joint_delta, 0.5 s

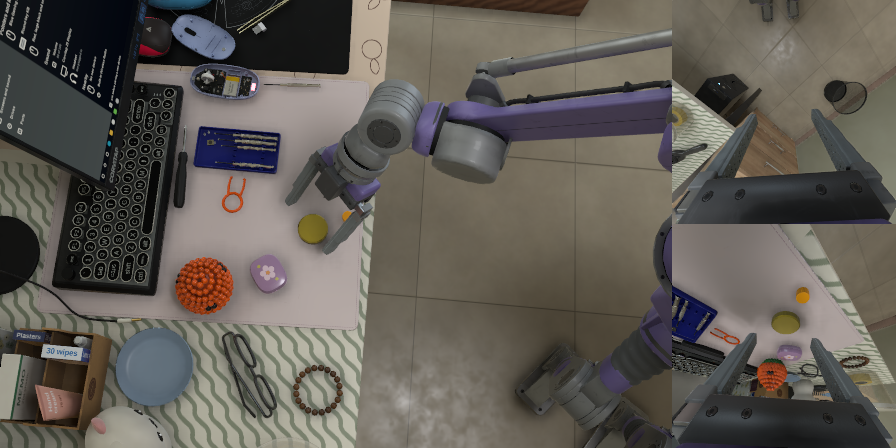R joints 66 31 142 35 70 -62, 265 -628 48, 52 -9 -85, 17 99 0, 80. L joints -20 21 93 -3 82 21, 489 -12 227, 0 0 -100, 0 100 0, 80. Torso joints 274. Camera 452 -414 1054, -20 -18 -96, -69 73 1

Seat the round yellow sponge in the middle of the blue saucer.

R496538540499498503481
